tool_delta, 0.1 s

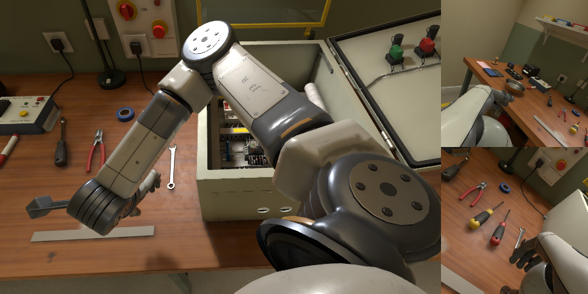R -185 496 238, 0 100 0, -9 0 100, 36, tips 15 22 124, 21 73 125, 4 73 125, -13 73 122, -28 75 110. L -400 436 -163, 27 42 87, 92 14 -36, 96, tips 15 12 123, 21 -106 124, 4 -106 125, -13 -107 122, -28 -104 102. Camera 1371, 0 79 62, 100 0 0

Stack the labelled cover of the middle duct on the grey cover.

R481513451500500500501t500500500i500500500m500500500r500500500l500500500 L500500500
